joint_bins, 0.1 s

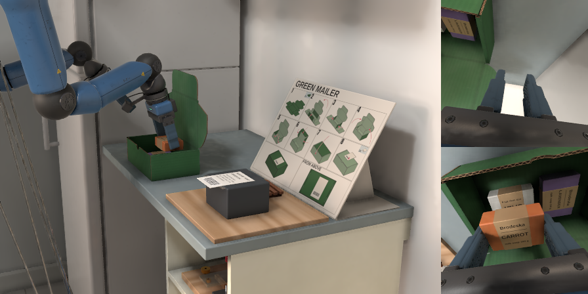R joints -28 6 98 -7 -92 27, 480 -29 933, 24 0 -97, -1 100 0, 79. L joints -7 -23 130 -5 -67 8, 429 190 999, 64 0 -77, 0 100 0, 30. Torso joints 798. Base. Camera -56 -1518 1350, 41 87 -27, 90 -43 0

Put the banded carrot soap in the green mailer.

128 127 123 128 134 129 194 128 128 128 128 128 128 82 128 128 128 128
